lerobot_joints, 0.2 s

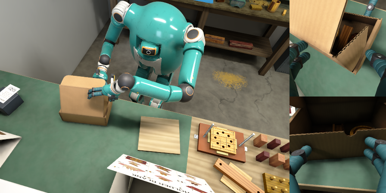R joints 8 27 -16 131 6 -40 107, 476 -154 54, 89 34 -30, 36 -93 1, 95, tips 0 -57 146, 12 56 147, -12 56 146. L joints 83 35 -40 87 82 -78 6, 549 -45 178, 9 -60 -80, -56 63 -54, 102, tips 0 60 146, 12 -60 146, -12 -59 146. Torso joints 443. Base. Camera 966 379 962, -55 -24 -80, -48 87 7
{"right_j1.pos": 7.8, "right_j2.pos": 27.1, "right_j3.pos": -15.8, "right_j4.pos": 130.8, "right_j5.pos": 5.9, "right_j6.pos": -40.1, "right_j7.pos": 107.0, "right_grip.pos": 76, "right_thumb_x.pos": 0.0, "right_thumb_y.pos": -56.7, "right_thumb_z.pos": 145.7, "right_index_x.pos": 11.5, "right_index_y.pos": 55.5, "right_index_z.pos": 146.8, "right_middle_x.pos": -11.5, "right_middle_y.pos": 56.1, "right_middle_z.pos": 146.5, "left_j1.pos": 82.5, "left_j2.pos": 34.7, "left_j3.pos": -40.1, "left_j4.pos": 87.4, "left_j5.pos": 82.3, "left_j6.pos": -78.4, "left_j7.pos": 6.5, "left_grip.pos": 81, "left_thumb_x.pos": 0.0, "left_thumb_y.pos": 59.7, "left_thumb_z.pos": 145.7, "left_index_x.pos": 11.5, "left_index_y.pos": -59.9, "left_index_z.pos": 145.9, "left_middle_x.pos": -11.5, "left_middle_y.pos": -58.9, "left_middle_z.pos": 146.4, "t1.pos": 443.4, "forward.pos": 0.0, "left.pos": 0.0, "turn_left.pos": 0.0}

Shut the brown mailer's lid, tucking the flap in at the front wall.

{"right_j1.pos": 6.8, "right_j2.pos": 22.9, "right_j3.pos": -13.6, "right_j4.pos": 130.5, "right_j5.pos": 8.9, "right_j6.pos": -40.6, "right_j7.pos": 100.5, "right_grip.pos": 75, "right_thumb_x.pos": 0.0, "right_thumb_y.pos": -56.6, "right_thumb_z.pos": 146.0, "right_index_x.pos": 11.5, "right_index_y.pos": 55.4, "right_index_z.pos": 146.7, "right_middle_x.pos": -11.5, "right_middle_y.pos": 55.9, "right_middle_z.pos": 146.5, "left_j1.pos": 82.6, "left_j2.pos": 34.6, "left_j3.pos": -40.1, "left_j4.pos": 87.3, "left_j5.pos": 82.3, "left_j6.pos": -78.5, "left_j7.pos": 6.3, "left_grip.pos": 80, "left_thumb_x.pos": 0.0, "left_thumb_y.pos": 59.9, "left_thumb_z.pos": 145.7, "left_index_x.pos": 11.5, "left_index_y.pos": -56.0, "left_index_z.pos": 146.8, "left_middle_x.pos": -11.5, "left_middle_y.pos": -59.0, "left_middle_z.pos": 146.3, "t1.pos": 443.7, "forward.pos": 0.0, "left.pos": 0.0, "turn_left.pos": 0.0}
